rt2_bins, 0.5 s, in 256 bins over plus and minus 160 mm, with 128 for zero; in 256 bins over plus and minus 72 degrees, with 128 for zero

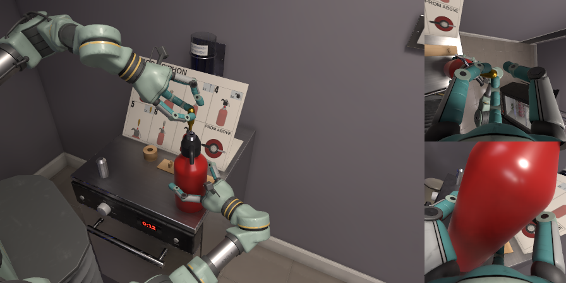R 563 -21 90, -1 100 0, 100 1 0, 87, tips 0 -68 146, 28 32 146, -29 32 146. L 547 -35 332, 63 -44 -64, 52 -37 77, 23, tips 0 25 147, 15 -8 148, -15 -9 148. Base. Camera 141 -499 725, 57 54 -62, 72 -69 6

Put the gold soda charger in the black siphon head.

0 128 128 128 128 128 128 125 128 128 128 128 128 128 128 128 128 128 129 128 128 128 128 240 128 128 128 128 128 128 128 128 128 128 128 128
